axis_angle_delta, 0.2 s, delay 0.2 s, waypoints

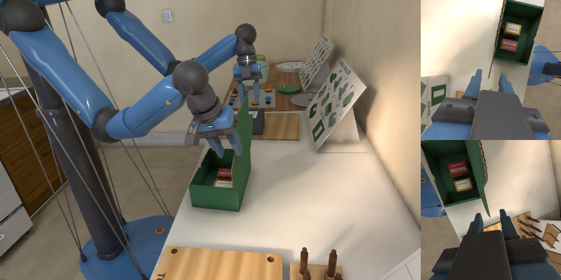R 628 -262 1055, 23 29 -93, 97 -8 21, 40. L 629 75 1056, 7 -33 -94, -100 -3 -7, 40. Base. Camera 790 -878 1426, -28 84 -47, 96 26 -11

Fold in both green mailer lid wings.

right position: 0.1 0.0 -0.1
left position: 0.0 0.0 0.0; rotation: 0.08 -0.99 0.11 0.6
base: 0.0 0.0 0.0
